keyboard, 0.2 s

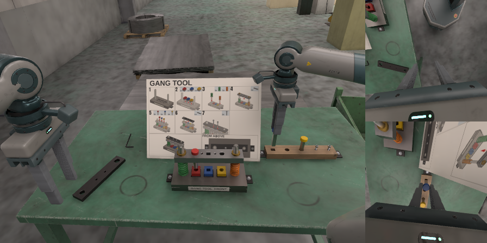R 290 506 703, 0 100 0, 9 0 100, 23. L -293 397 378, -1 100 0, -8 0 -100, 57. Base. Camera 1485, -4 54 84, 100 7 0

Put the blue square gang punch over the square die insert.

R> a16 r43 s7 x23
